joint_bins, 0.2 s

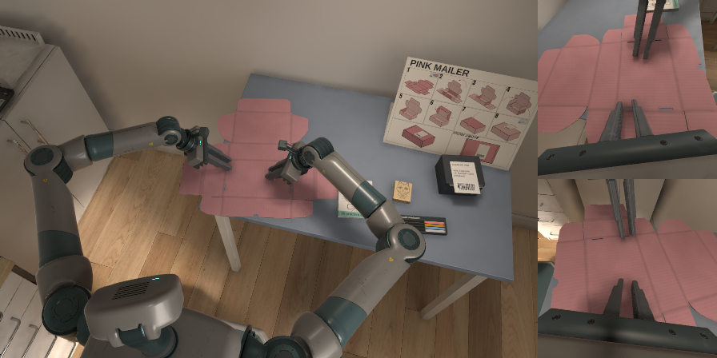R joints 78 36 -76 93 -83 65 -29, 676 -60 20, 10 57 -81, 99 -15 1, 19. L joints 90 42 -95 98 -82 50 -17, 680 96 19, 21 -54 -81, -94 -34 -2, 21. Torso joints 507. Base. Camera -22 -260 1207, 49 15 -86, 24 -97 -3

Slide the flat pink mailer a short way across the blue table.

127 132 129 135 132 131 123 39 129 129 127 135 124 127 135 41 128 128 128 128
